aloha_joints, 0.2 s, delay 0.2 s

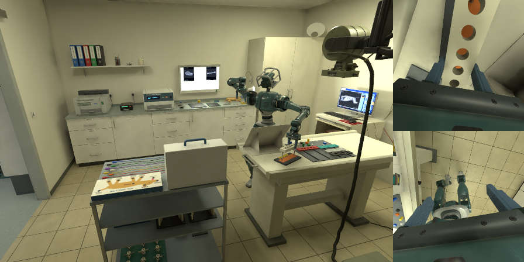R joints 143 42 -102 112 -45 98 -111, 320 -149 429, 0 0 -100, 0 -100 0, 110. L joints 89 69 -100 60 95 -80 -13, 469 579 126, 1 0 -100, -6 -100 0, 52. Torso joints 464. Base. Camera 2153 1372 876, -58 -74 -34, -79 62 -1
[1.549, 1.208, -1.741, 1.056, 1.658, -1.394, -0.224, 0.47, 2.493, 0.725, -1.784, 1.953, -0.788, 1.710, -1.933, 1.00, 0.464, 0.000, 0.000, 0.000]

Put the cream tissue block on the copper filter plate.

[1.528, 1.204, -1.739, 1.058, 1.663, -1.371, -0.218, 0.38, 2.493, 0.727, -1.783, 1.955, -0.788, 1.709, -1.933, 1.00, 0.464, 0.000, 0.000, 0.000]
